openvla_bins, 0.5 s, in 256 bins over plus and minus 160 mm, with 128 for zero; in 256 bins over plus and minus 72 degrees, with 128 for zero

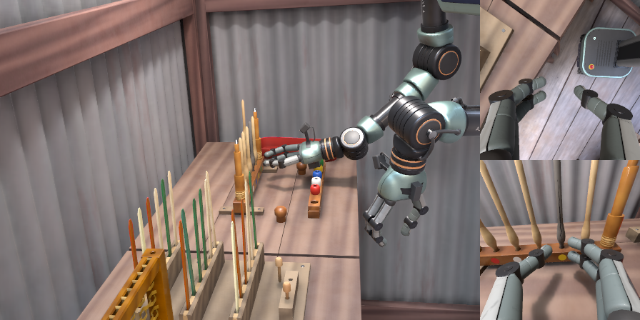R 84 1 1531, -95 19 26, 19 -35 92, 22, tips 0 -20 146, 12 20 147, -12 19 147. L 287 135 1031, -1 84 54, 93 -18 31, 41, tips 0 30 146, 12 -28 147, -12 -28 146. Base. Camera 613, -7 -93 -35

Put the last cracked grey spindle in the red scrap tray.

124 128 130 128 128 128 45 128 128 128 128 128 128 128 128 128 128 128 128 128 128 128 83 128 128 128 128 128 128 128 128 128 128 128 128
